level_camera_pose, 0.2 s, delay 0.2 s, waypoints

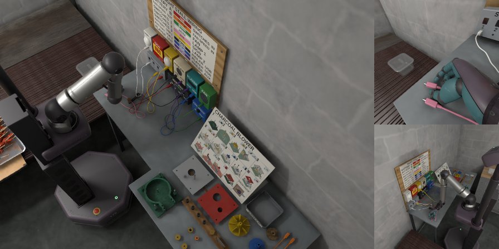R -448 1618 1174, -55 79 28, 45 0 89, 9, tips 15 29 124, 15 64 125, 6 44 75, -10 40 66, -22 39 59. Base. Camera 1634, 1 87 50, 100 -1 0
R388905543445579528545500589009t500500500i500500500m500500500r500500500l500500500 B500500500

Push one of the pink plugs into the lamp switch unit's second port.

R388906544445579527545500590005t500504500i500495500
